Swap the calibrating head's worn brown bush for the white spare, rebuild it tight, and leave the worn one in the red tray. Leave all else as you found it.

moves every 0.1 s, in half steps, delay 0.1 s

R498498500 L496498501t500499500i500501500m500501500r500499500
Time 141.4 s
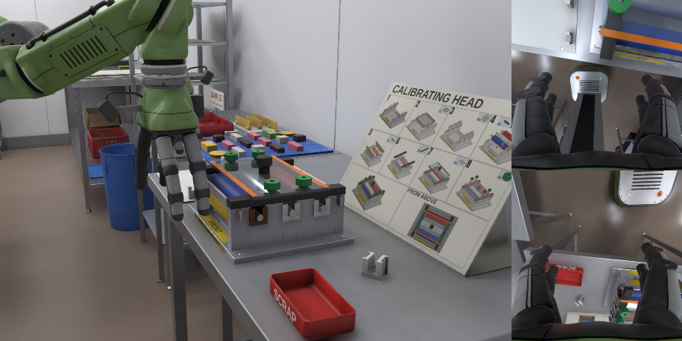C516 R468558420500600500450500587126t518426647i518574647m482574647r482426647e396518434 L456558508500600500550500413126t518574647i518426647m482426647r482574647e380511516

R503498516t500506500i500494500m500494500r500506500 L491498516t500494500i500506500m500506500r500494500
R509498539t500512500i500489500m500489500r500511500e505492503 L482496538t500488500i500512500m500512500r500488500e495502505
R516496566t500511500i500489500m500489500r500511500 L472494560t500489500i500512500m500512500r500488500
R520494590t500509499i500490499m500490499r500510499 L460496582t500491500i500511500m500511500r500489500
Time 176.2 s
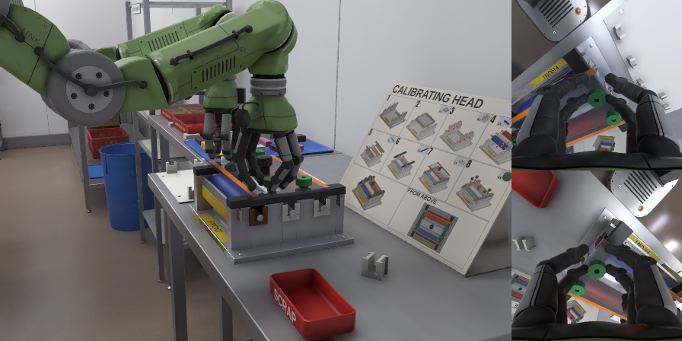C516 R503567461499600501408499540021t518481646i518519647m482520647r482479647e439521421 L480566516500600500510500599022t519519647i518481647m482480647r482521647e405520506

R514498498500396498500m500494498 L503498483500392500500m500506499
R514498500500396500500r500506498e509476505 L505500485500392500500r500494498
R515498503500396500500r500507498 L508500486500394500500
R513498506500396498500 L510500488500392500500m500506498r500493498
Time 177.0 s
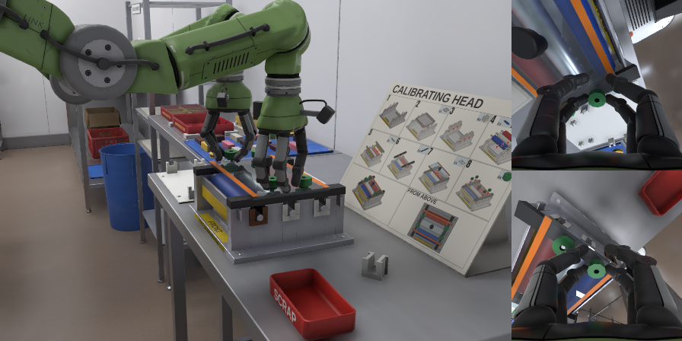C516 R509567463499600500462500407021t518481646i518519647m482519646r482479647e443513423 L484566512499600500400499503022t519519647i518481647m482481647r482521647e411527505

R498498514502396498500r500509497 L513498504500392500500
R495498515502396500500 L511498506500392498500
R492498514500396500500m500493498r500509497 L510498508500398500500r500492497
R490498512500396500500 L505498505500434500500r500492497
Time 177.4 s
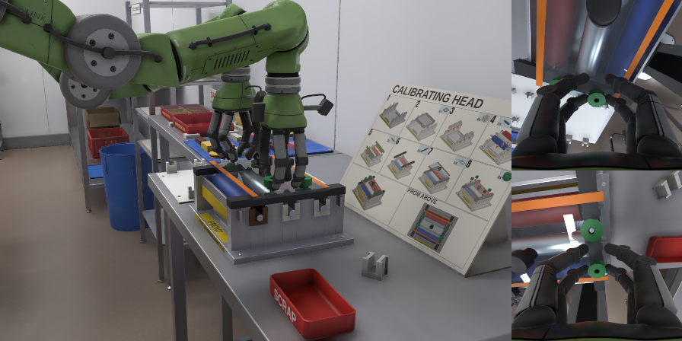C516 R509566467500600500540500408021t518481646i518519647m482520647r482480647e444510424 L487566513499600500430499429022t519519647i518481647m482480647r482520647e415529506

R488498510500402500500r500509497 Lm500507498r500492497
R491490506502436500500r500509497 L500490498r500492498
R496480503502476500500 L500480498
R500478500r500509497 L500476500500500500500m500508497r500492498
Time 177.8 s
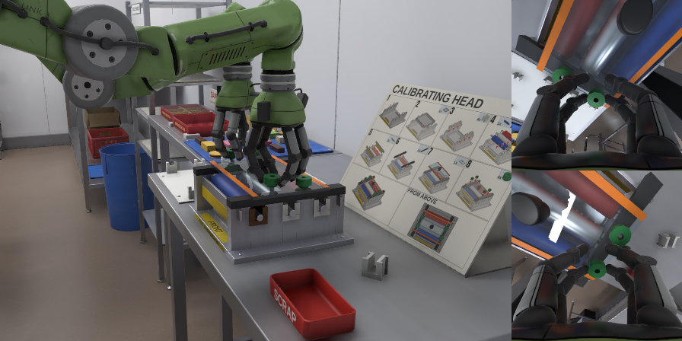C516 R507565469500600501584500445021t518481646i518519647m482520647r482480646e444507425 L488565513500600499445499417022t519519647i518481647m482479647r482519647e416529506

R500476500m500492497 L498476500
R498480498r500510498 L498480500m500509497
R496488499 L498488500
Re504506501 L498494498r500491497
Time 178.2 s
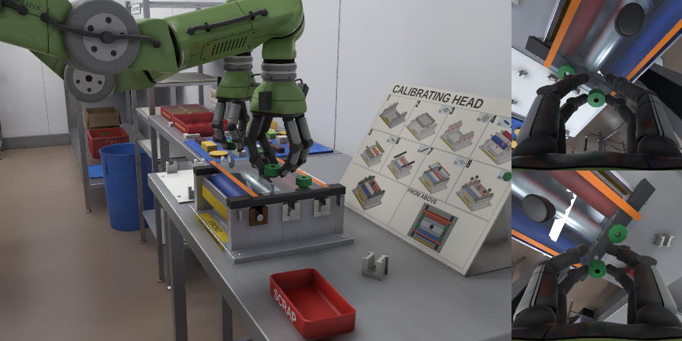C516 R507561469500600500584500445021t518481646i518519647m482520647r482480647e444505425 L488561514500600499445499417022t519519647i518481647m482480647r482520647e417526506

Rm500491497 L496498499
R500498500
Lm500509497
Rm500490497 Lm500510497
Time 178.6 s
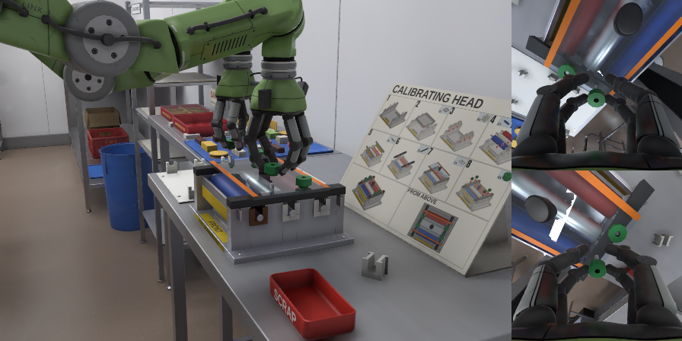C516 R508560469500600500584500445021t518481646i518519647m482520647r482481647e444506425 L488560513499600499445499417022t519519647i518481647m482480647r482520647e417525506

R497498496500506500500r500510497 L498498502500504500500
R500498480500542500500 L491498520500536500500
R503500461500584500500r500510496 L483500542500574500500e483480509
R503500451500604500500m500489497 L475500565500590498500e476470514
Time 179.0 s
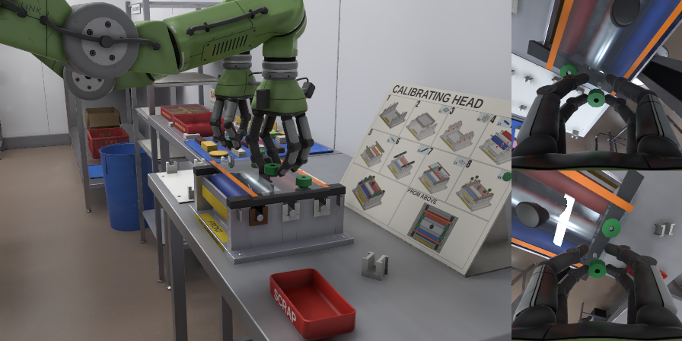C516 R508560466500600500569500428021t518481646i518519647m482520647r482481647e444506424 L487560517499600500430499429022t519519647i518481647m482480647r482520647e416525507

R505498448500608500500 L470500584500594498500m500511497
R505500446498608500500 L468510593502594500500r500490497
R505500448498608500500 L468524595502594500500
R505506450498608500500 L471546586500594500500
